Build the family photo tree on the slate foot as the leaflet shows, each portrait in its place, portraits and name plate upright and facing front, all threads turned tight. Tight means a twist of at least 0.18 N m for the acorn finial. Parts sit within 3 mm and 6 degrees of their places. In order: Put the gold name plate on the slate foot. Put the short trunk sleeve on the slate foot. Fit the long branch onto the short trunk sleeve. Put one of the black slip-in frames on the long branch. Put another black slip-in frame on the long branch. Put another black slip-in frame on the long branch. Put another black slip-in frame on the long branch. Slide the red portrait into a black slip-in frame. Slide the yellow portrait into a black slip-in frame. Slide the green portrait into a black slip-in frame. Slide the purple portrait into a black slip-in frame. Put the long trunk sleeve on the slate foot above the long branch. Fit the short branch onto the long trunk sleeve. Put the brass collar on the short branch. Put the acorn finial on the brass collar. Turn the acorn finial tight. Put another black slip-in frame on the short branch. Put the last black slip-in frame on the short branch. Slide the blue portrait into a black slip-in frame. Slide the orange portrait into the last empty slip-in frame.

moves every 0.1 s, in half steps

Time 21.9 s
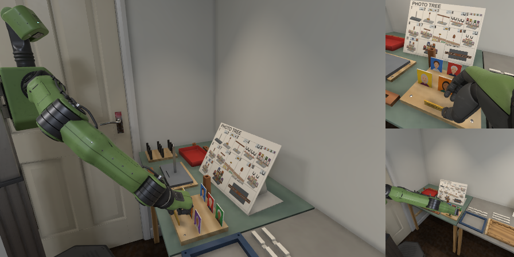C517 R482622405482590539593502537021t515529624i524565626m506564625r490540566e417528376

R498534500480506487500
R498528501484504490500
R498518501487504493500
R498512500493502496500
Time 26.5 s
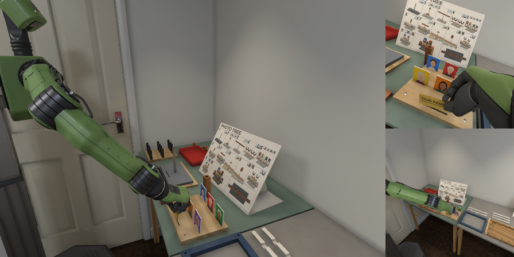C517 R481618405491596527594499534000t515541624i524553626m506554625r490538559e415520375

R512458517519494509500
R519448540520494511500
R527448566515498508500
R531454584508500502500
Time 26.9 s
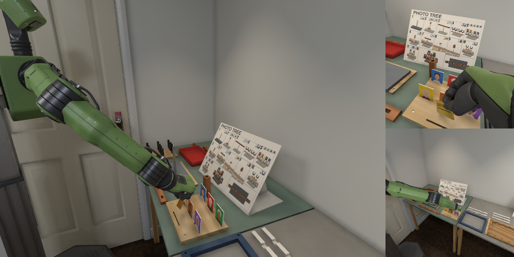C517 R485608413483590540593501537000t516544623i524551625m505553624r490538559e420516378

R527458595
R522458598500502498500
R515458598501504496500
R509458599499504494500
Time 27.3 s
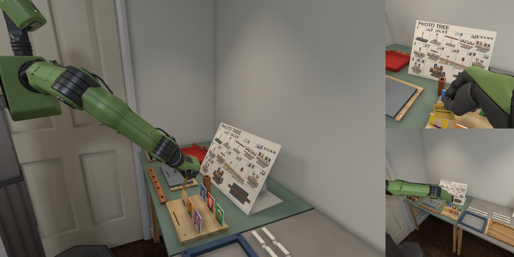C517 R490599433484590541593500536000t516544623i524551625m505553624r490538559e426508383

R503458599499504494500
R495456598499504494500
R487454596499504494500
R480452594499504494500
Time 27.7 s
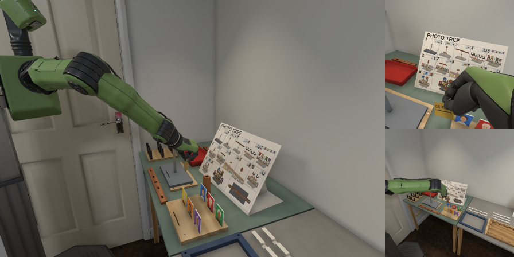C517 R490590454490591541594496533000t516544623i524551625m505553624r490538559e432499389

R470452591500504492500
R463450588500504492500
R453448583500504490500
R444448577500504490500
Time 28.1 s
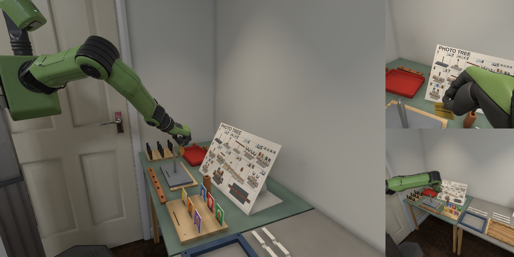C517 R484581471496591541595491531000t516544623i524551625m505553624r490538559e436489398

R436448571500506490500
R431450564500506492500
R430464551496504493500
R437486538491504494500
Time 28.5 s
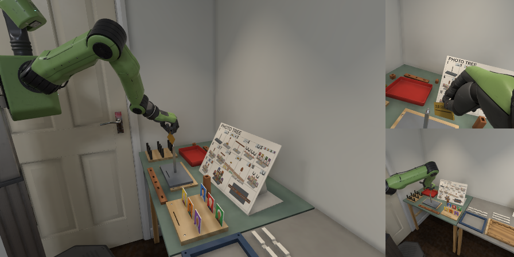C517 R468570486505592539595484527000t516544623i524551625m505553624r490538559e440476411

R459514523488502499500
R485536513487500503500
R499530504
R502512500498500501500
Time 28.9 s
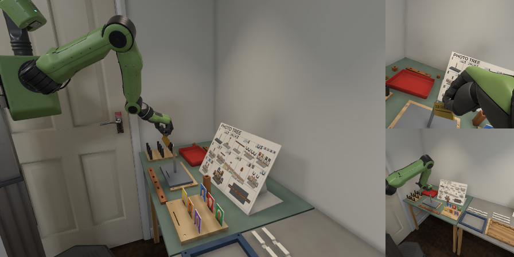C517 R463574490505595532595486527000t516544623i524551625m505553624r490538559e442470430

hold
hold
hold
hold
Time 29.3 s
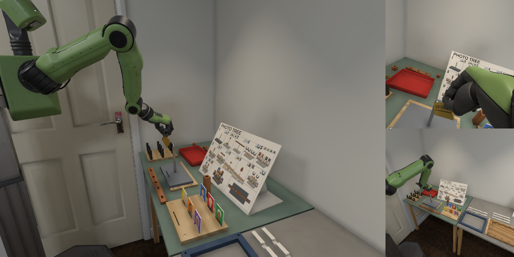C517 R463575489505595532595486527000t516544623i524551625m505553624r490538559e442470430

hold
hold
hold
R500502502
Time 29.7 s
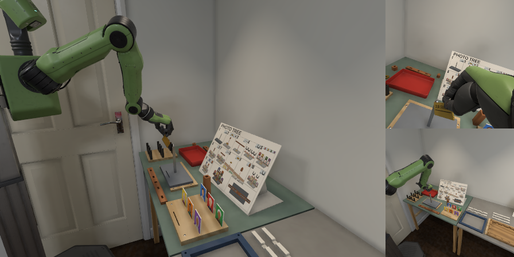C517 R463575489505595532595487527000t516544623i524551625m505553624r490538559e442470430

R500510502e500510500
R500522502e499524496
R498536500e499538496
R500544500e500542502
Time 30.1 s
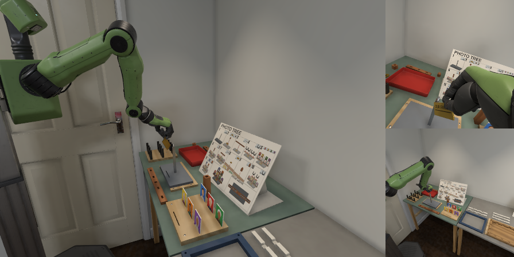C517 R463578490505595532595486527000t516544623i524551625m505553624r490538559e442475430

R500554500e502546511
R500558500e502548517
R500556500e502546511
R500548500e500544502
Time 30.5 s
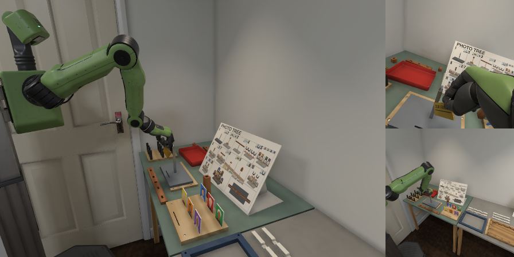C517 R463591489504595531596487526000t516544623i524551625m505553624r490538559e443485432

R500544500e499544498
R498546500502498499500e500544500
R498546500e500544500
R500548502e500544502
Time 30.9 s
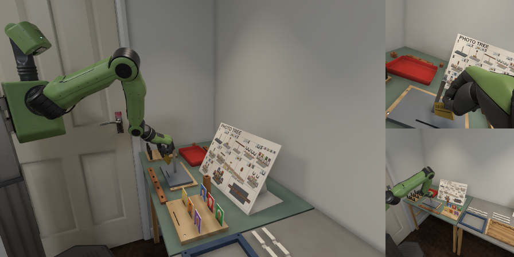C517 R463599489504595531596487527000t516544623i524551625m505553624r490538559e443495432

R500548500e501544502
R500548500e500546502
R500544500e500544498
R500544500e500544498
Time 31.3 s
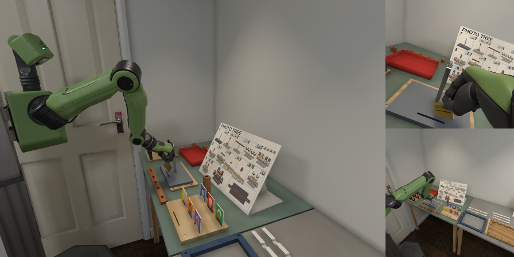C517 R463610489504595531596487527000t516544623i524551625m505553624r490538559e443505432

R498546500e500546498
R498542500e499544494
R500534500e497540485
R500522500e498526489
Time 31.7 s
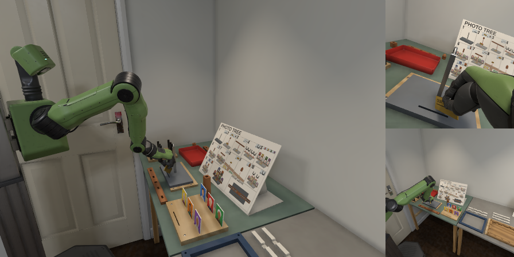C517 R463619489505595531595486527000t516544623i524551625m505553624r490538559e442515430

hold
hold
R500498502m500496498
hold
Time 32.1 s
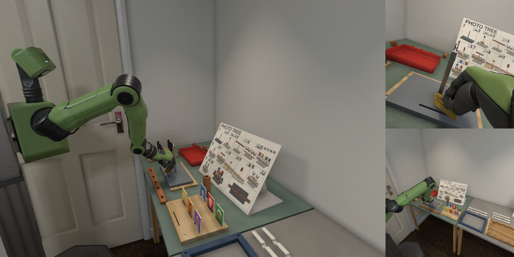C517 R463620490505595532595486527000t516545623i524551625m505553624r490538559e442516430

hold
R500498500
R500488500e500488500
R500472500m500497499e500470502
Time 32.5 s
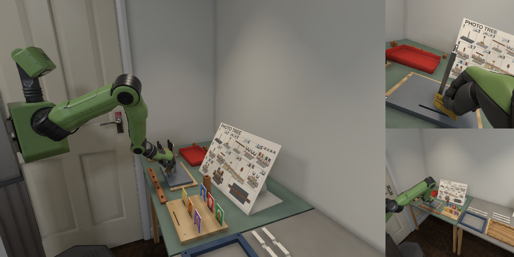C517 R463619490505595532595486527000t516545623i524551625m505553624r490538559e442515430

R500458500e500460498
R498456500e500458498
R498464500m500497498e500464502
R500480500e501478502
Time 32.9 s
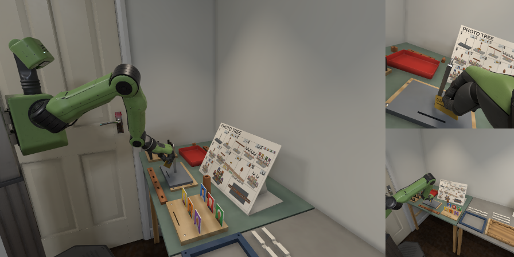C517 R463610489505595532595486527000t516545623i524551625m505554624r490538559e442506430

hold
hold
hold
hold
hold
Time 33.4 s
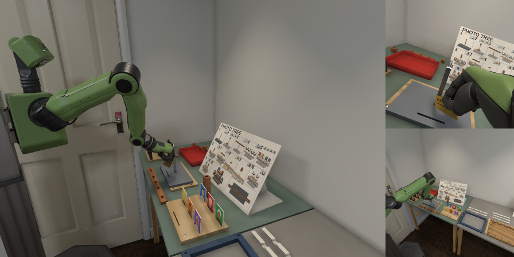C517 R463610489505595532595486527000t516545623i524551625m505554624r490538559e442506430

R500494500e500494500
R500484500e500484500
R498472500e500472500
R498458500e499462496
